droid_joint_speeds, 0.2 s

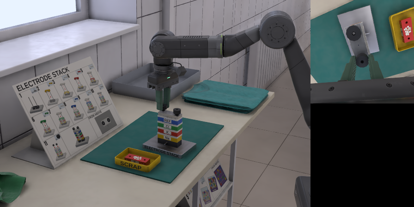R joints 3 40 54 0 86 -149, 650 -94 162, 0 0 -100, 56 83 0, 24. Torso joints 374. Camera 446 1399 739, 14 -92 -35, -99 -15 0

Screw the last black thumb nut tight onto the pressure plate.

[0.00, 0.00, 0.00, 0.00, 0.00, 2.08, 0.83, 0.000]
